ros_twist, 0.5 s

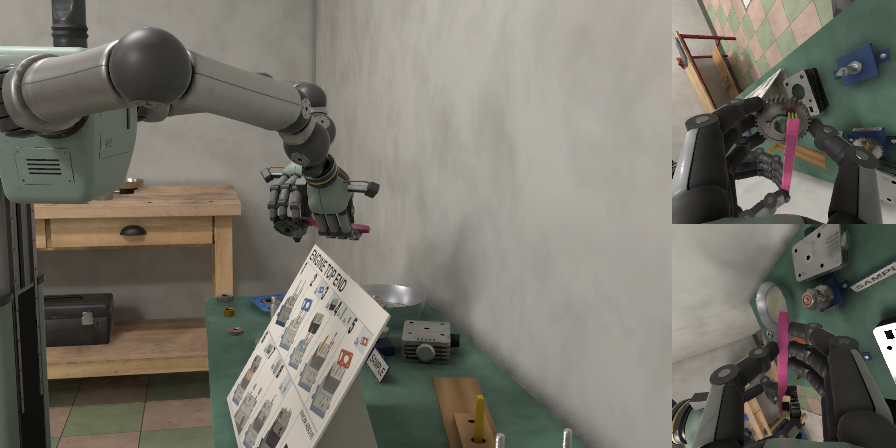R 576 -37 272, 29 66 -69, -21 -66 -72, 7, tips 0 -14 144, 23 13 146, 0 11 145, -23 9 145. L 468 5 266, -18 -66 -73, 31 66 -68, 57, tips 0 36 145, 23 -31 145, 0 -38 147, -23 -29 146. Base. Camera 581 -1436 512, -2 99 -17, 100 2 1

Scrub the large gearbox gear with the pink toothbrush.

right_twist: {linear: {x: 0.017, y: -0.005, z: 0.002}, angular: {x: 0.00, y: 0.00, z: 0.00}}
right_gripper: {position: 0.000}
right_thumb: {thumb_x: 0.000, thumb_y: 0.000, thumb_z: 0.000}
right_index: {index_x: 0.000, index_y: 0.000, index_z: 0.000}
right_middle: {middle_x: 0.000, middle_y: 0.000, middle_z: 0.000}
right_ring: {ring_x: 0.000, ring_y: 0.000, ring_z: 0.000}
left_twist: {linear: {x: -0.001, y: 0.000, z: 0.000}, angular: {x: 0.00, y: 0.00, z: 0.00}}
left_gripper: {position: 0.042}
left_thumb: {thumb_x: 0.000, thumb_y: 0.000, thumb_z: 0.000}
left_index: {index_x: 0.000, index_y: 0.000, index_z: 0.000}
left_middle: {middle_x: 0.000, middle_y: 0.000, middle_z: 0.000}
left_ring: {ring_x: 0.000, ring_y: 0.000, ring_z: 0.000}
cmd_vel: {linear: {x: 0.000, y: 0.000}, angular: {z: 0.000}}
